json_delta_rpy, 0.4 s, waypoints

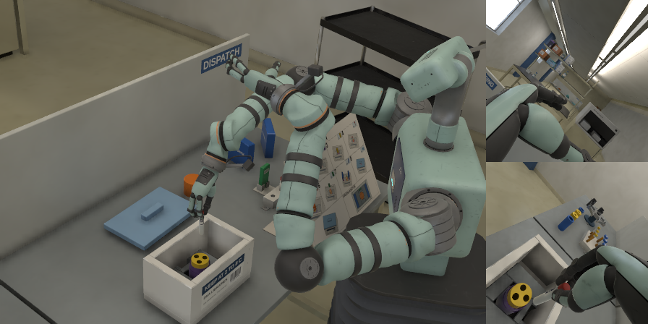R 539 64 1086, -1 0 -100, 47 88 -1, 5, tips 13 30 104, 18 48 105, 3 49 105. L 443 64 1507, 23 -97 8, -97 -24 -9, 81, tips 13 10 103, 18 -89 104, 3 -89 105. Base. Camera 335 1277 2036, 8 -84 -54, -99 -14 7

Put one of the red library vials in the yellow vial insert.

{"right": {"position": {"x": 7.7, "y": 16.0, "z": -13.8}, "rotation": {"roll": -0.1, "pitch": -0.4, "yaw": -1.5}, "grip": 0.00, "thumb": {"thumb_x": 0.6, "thumb_y": 6.4, "thumb_z": -1.8}, "index": {"index_x": -0.9, "index_y": -2.9, "index_z": -1.3}, "middle": {"middle_x": 0.4, "middle_y": -2.3, "middle_z": -1.1}}, "left": {"position": {"x": 0.2, "y": 0.2, "z": -0.1}, "rotation": {"roll": 0.1, "pitch": -0.1, "yaw": 0.0}}, "base": {"forward": 0.1, "left": 0.1, "turn_left": 0.0}}
